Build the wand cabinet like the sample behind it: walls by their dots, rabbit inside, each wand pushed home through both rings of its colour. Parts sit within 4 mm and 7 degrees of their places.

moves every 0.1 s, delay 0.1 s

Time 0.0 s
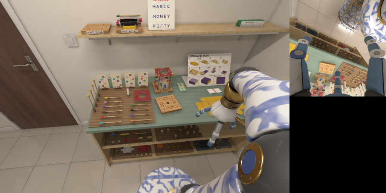C543 R571613323500600501400500497142t500418647i571541647m429541647e533530253 E498543

hold
R494503504t500506500i495497500m505497500
R484508510500501500500t500512500i490494500m510494500
R472514518500503500500t500511500i490494500m510494500
R462520525500505500500t500509499i491495499m509495499
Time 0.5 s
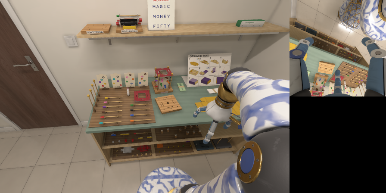C543 R565616327500600501400500499126t500429647i562535647m438535647e534530255 E498543

R455524530500506500500t500506500i491495500m509495500
R453525531501507500500t500505500i490495500m510495500
R452524531501508501500t500506500i490494500m510494500
R452524531501508501500t500507500i490494500m510494500
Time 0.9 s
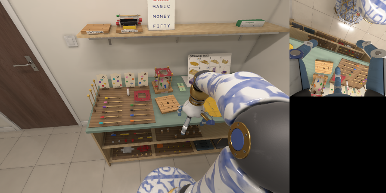C543 R545626339500600500400500509104t500436647i550529647m450529647e536530266 E498543

R452525532501508501500t500508500i490494500m510494500
R452525531501508501500t500508500i490494500m510494500
R451525531501508501500t500508500i490494500m510494500
R452525531501508501500t500508500i490494500m510494500
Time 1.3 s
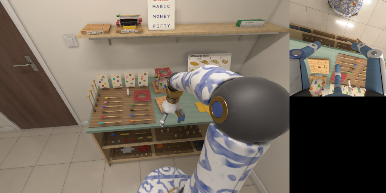C543 R524637353500600500402500521079t500446647i539522647m461522647e535534283 E498543

R453524531501507501500t500509500i489494500m511494500
R454523530501506500500t500511500i490495500m510495500
R462519525501505500500t500512500i495497500m505497500
R473514517t500512500i497498500m503498500
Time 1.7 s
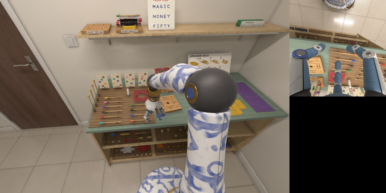C543 R505647364500600500405500530054t500459647i528516647m472516647e530542300 E498543

R485508510501501501500t500502499i498498499m502498499
Rt500507498i488493496m512493496
R499500501t500503500i499500500m501500500
hold
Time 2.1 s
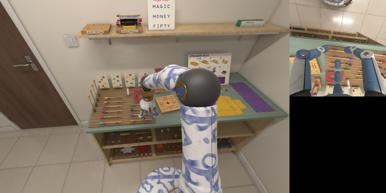C543 R501649367500600500405499531038t500467646i521512645m479512645e528544303 E498543

Rt500503501
B502500500
Rt500502500 B506501500
Ri501500500m499500500 B512503500
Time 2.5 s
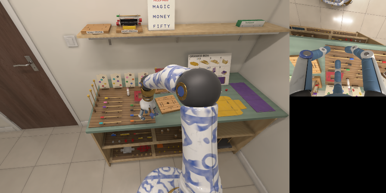C543 R501649367499600501405499531044t500470647i525515647m475515647e528544303 E498543

B518504500
B524505500
B530506500
B534508500
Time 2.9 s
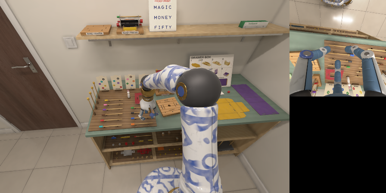C543 R501649367499600501405499531044t500470647i526515647m474515647e528544303 E498543

B538508500
B540509500
B543509500
B545510500
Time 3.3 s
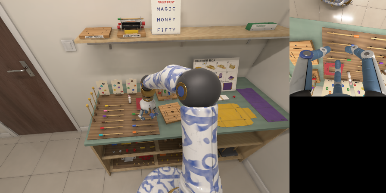C543 R501649367499600501405499531044t500470647i526515647m474515647e528544303 E498543

B546509500
B545509500
B543509500
B542510501
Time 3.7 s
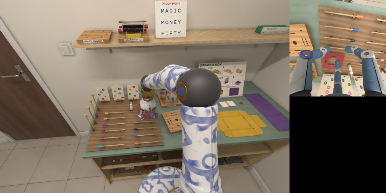C543 R501649367499600501405499531044t500470647i526515647m474515647e528544303 E498543

B539509501
B536507500
B532506500
B527506500
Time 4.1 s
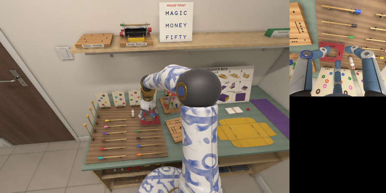C543 R501649367499600501405499531044t500470647i526515647m474515647e528544303 E498543

B521505500
B515503500
B510502500
hold
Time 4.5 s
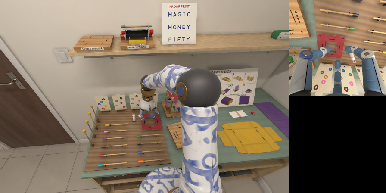C543 R501649367499600501405499531044t500470647i526515647m474515647e528544303 E498543

hold
hold
hold
hold
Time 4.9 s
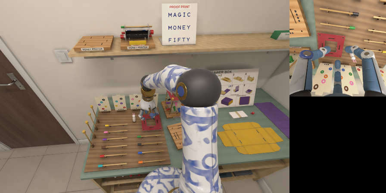C543 R501649367499600501405499531044t500470647i526515647m474515647e528544303 E498543

R500500500
hold
hold
R489504507500501500500
R477508515500503500500
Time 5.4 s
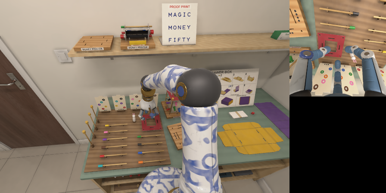C543 R500650368499600501405499531044t500470647i526515647m474515647e527545304 E498543

R464513524500505500500
R457516529500506500500
R459515527501506500500
R467513522501505500500
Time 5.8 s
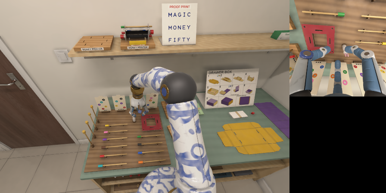C543 R483656379500600500408500539044t500470647i526515647m474515647e518556315 E498543

R481514513501503501500
R492516506501502501500
R498510502
hold
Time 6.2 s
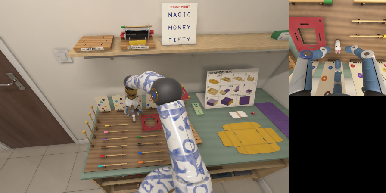C543 R478661383500600500409499542044t500470647i526515647m474515647e514561320 E498543

hold
hold
R500509500t500503500i497499500m503499500
R500519500t500502499i498499499m502499499
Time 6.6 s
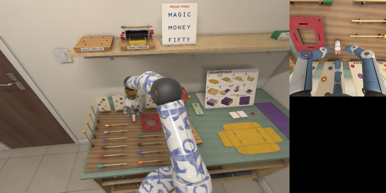C543 R478663383499600501409499542043t500471647i526515647m474515647e514562320 E498543

R501523501t500505499i493496498m507496498
R501524501t500503500i497498500m503498500
R501521500t500502500i497498500m503498500
R500517500t500500501i501500501m499500501
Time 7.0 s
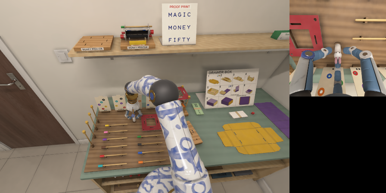C543 R478673383499600501409499542034t500475646i521512646m479512646e513566323 E498543

R500509500t500502500i498499500m502499500
Rt500505499i494496498m506496498
Rt500500501i501500500m499500500
Rt500501501i500500501m500500501
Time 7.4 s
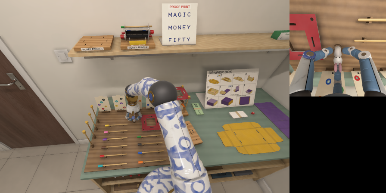C543 R478675383499600501409499542029t500477647i519511645m481511645e512567324 E498543

Rt500504500i498499501m502499501
Rt500506500
Rt500505500i496498500m504498500
Rt500505500i496498500m504498500
Rt500505500i496498500m504498500
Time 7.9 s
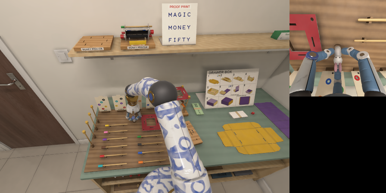C543 R478675383499600501409499542021t500482647i516509646m484509646e512567324 E498543

Rt500505500i496498500m504498500
Rt500501500i499499500m501500500
Rt500504497i495497497m505497497
Rt500507496i491494495m509495495
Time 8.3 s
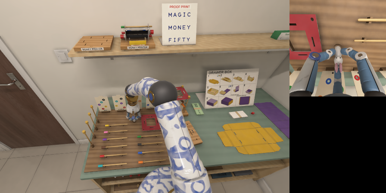C543 R478675383499600501409499542016t500485647i515508647m486508647e512567324 E498543

Rt500509495i489493493m511493493
Ri489494494m510494494
Rm510494495
hold
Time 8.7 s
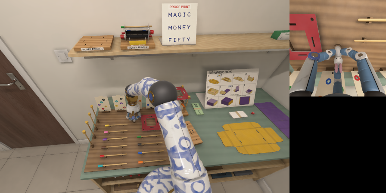C543 R478675383499600501409499542014t500486646i514508646m487508646e512567324 E498543

hold
R501490499
R506482498
R521483493500498500500
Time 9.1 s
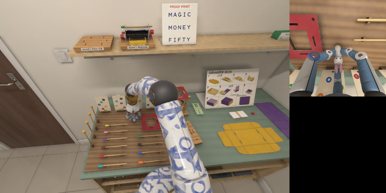C543 R479671383499600501409499542015t500486646i514508646m486508646e514565322 E498543

R536488489500497500500
R549491484500497500500
R557493482500497500500
R561495480499497499500
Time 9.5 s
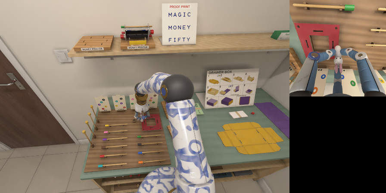C543 R499667377499600502407498537015t500486646i514508646m486508646e525555317 E498543

R561497480499497499500
R560498481499496500500
R561499480499496500500
R561500480499497499500
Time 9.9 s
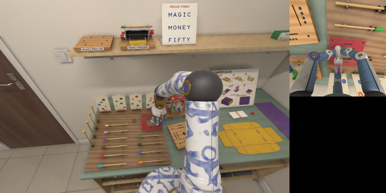C543 R526667368499600501405499532015t500486646i514508646m486508646e538548309 E498543

R560500481499497499500
R561499481499497500500
R560498481500497500500
R551499483500497499500
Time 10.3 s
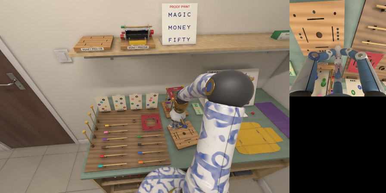C543 R552666360499600501404499528015t500486646i514508646m486508646e550545303 E498543

R540501486500497499500
R523508492
R509513497499499500500
R502509500
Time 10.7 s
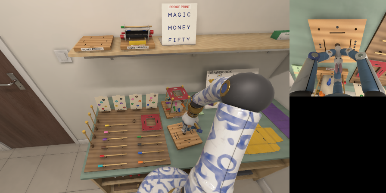C543 R563669356499600501403499525015t500486646i514508646m486508646e556546302 E498543

R501503501500500499500
R500500500
hold
hold
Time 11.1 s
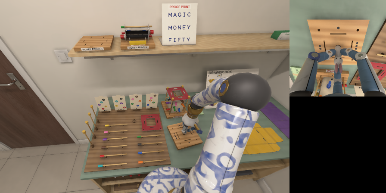C543 R563670356500600501403500525015t500486646i514508646m486508646e556546303 E498543

R500502500501500501500
R500504500501500502500
R501504500501500502500t500507497i490493495
R500504500501500501500
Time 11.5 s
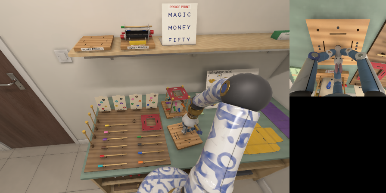C543 R563672356498600502403498525015t500486646i514508646m486508646e557547303 E498543

R500505500
R500505500
R500505500
R500506500
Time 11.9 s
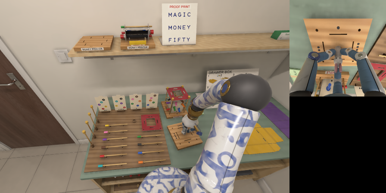C543 R563674356498600502403497525015t500485646i514508646m487508646e558548304 E498543

R500506500
R500505500
hold
R500500500
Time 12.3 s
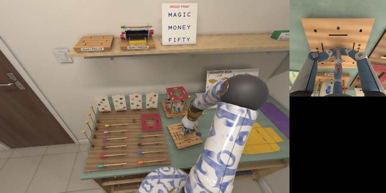C543 R563675356498600502403498525015t500485646i514508646m487508646e558549305 E498543

hold
R500500500
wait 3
Rt500506497i492495496m508495496
Rt500502499i497498499m503498499
Rt500499500i501500500m499500500
Rt500499500i501501500m499501500
Rt500498500i501501500m499501500
Rt500498500i502501500m498501500
Rt500495500i504502500m496502500
hold
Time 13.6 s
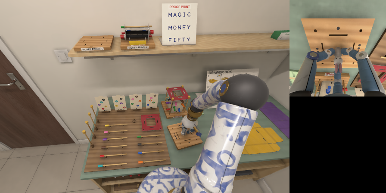C543 R563676356498600502403498525022t500481647i517509647m484509646e558549305 E498543

hold
Ri501501500m499501500
R500498500t500498500i501501500m498501500
R500488500t500496500i503502500m496502500
R500475500t500496500
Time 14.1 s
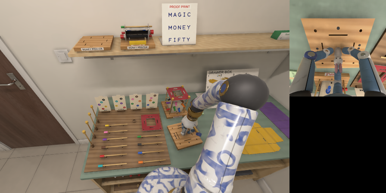C543 R563675356498600502403497525029t500478647i520511647m481511646e558548304 E498543

R499466500501501500500
R496462503502501501500i501501500m499501500
R485464513504502501500
R472468525506503501500
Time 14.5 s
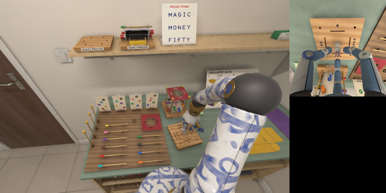C543 R562660357498600505404496526035t500474647i522513647m478513646e553541295 E498543

R461474534507503500500
R457478538507504501500
R456481540508504501500
R456482541508504501500
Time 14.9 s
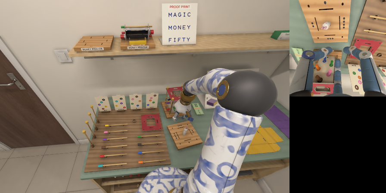C543 R545649372497599515405493531036t500474647i522513647m478513646e546541297 E498543

R456482541508504501500
R457483542509504502500
R458483542509504502500
R460483541509504501500
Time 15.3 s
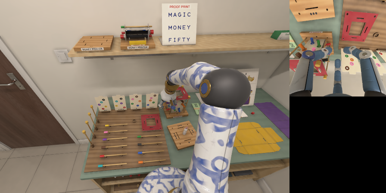C543 R526641390497596527407487535036t500474647i522513647m478513646e539544304 E498543

R464484537508503501500
R469487531507503502500
R481498521505502501500
R492508512504501501500
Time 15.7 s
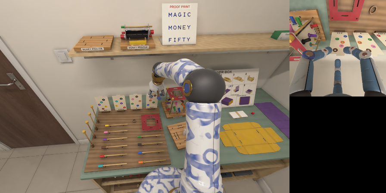C543 R511635405497593536409482538036t500474647i522513647m478513646e533548310 E498543

R498508506
R501503502
hold
hold
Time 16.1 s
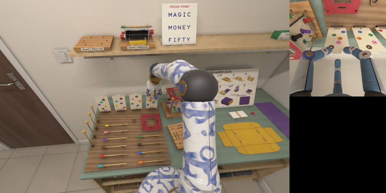C543 R510638408496592538410480538036t500474647i522513647m478513646e532549311 E498543

R500508503t500502500i498499500m502499500
R500515506t500505500i496497500m504498500
R500518507i496497500
R500515506t500505500i496498500m504498500
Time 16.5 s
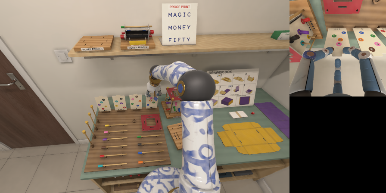C543 R510643410496592538410481538028t500478647i519511647m480511646e532552314 E498543

R500509504t500502499i497498499m503498499
Rt500506498i492496497m507496497
Rt500501500i498499500m501499500
Rt500503499i496498498m504498498
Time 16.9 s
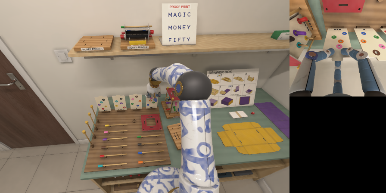C543 R510645411496592538410480538017t500483645i514508645m485508645e532553315 E498543

Rt500499501i501501501m498501501
Rt500503501i498499501m502499501
hold
Rt500504501i497498501
Rt500505500i496498500m503498500
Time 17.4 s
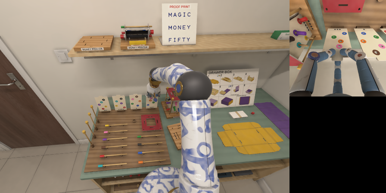C543 R510645411496592538410480538014t500486647i512507647m486508646e532553315 E498543

Rt500505500i496497500m504498500
Rt500506500i495497500
Rt500505500i495497500m499500500
Rt500506500i495497500m499500500
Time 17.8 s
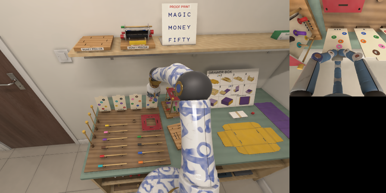C543 R510645411496592538410480538005t500491647i508504647m488507647e532553315 E498543

Rt500503498i496498497m505497498
Rt500506496i491495494m511494495
Rt500510493i487493490m516491491
Ri486493491
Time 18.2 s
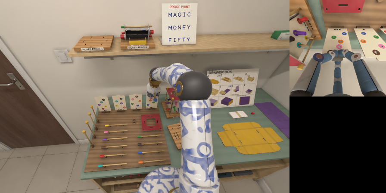C543 R510645411496592538410480538002t500493646i507503646m489506647e532553315 E498543

Rt500510494i486493491m515491491
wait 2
R500491500
R501483499500502500500
R503483493498512504500
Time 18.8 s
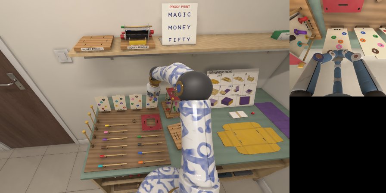C543 R511642410497592538410481539001t500494646i507503646m489506646e532552314 E498543

R507489488496523509500
R511493480495531511500m512493493
R515496474494535512500
R517497470494536512500
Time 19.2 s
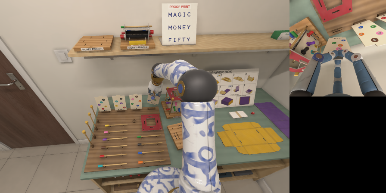C543 R515639402497594533438472573000t500494646i506503646m491505646e531547308 E498543

R519497470494537511500
R518497471493537510500
R518497471493537510500
R518497472494538509500
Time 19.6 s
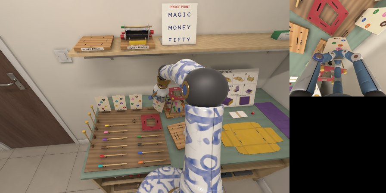C543 R523638390498597526491474596000t500494646i506503646m491505646e532542300 E498543

R519497473494538508500
R519497474494538508500
R521498476494538507500
R524498478494539506500
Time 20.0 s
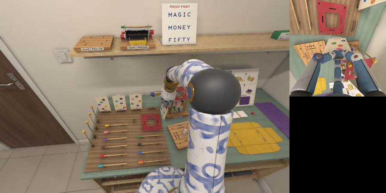C543 R532637378498598519547484587000t500494646i506503646m491505646e532538294 E498543

R526499482494539506500
R529500485494539505500
R530500488494539504500
R532500491494539503500
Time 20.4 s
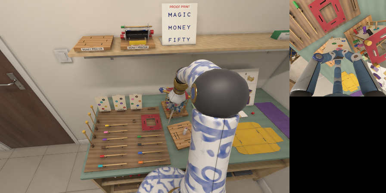C543 R544636371499599511589496546000t500494646i506503646m491505646e533538292 E498543

R533500493494538502500
R532502495494538501500
R529503496495537501500
R520507498496528500500
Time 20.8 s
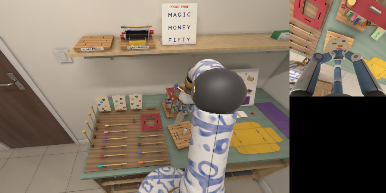C543 R557637368499600503600501492000t500494646i506503646m491505646e535540297 E498543

R510509500498518499500
R503507500499509499500
hold
hold
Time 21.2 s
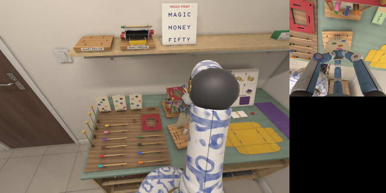C543 R560640368500600501597500475000t500494646i506503646m491505646e534541299 E498543

hold
R499501500500501500500
R500503500499503500500
R500503500498503499500
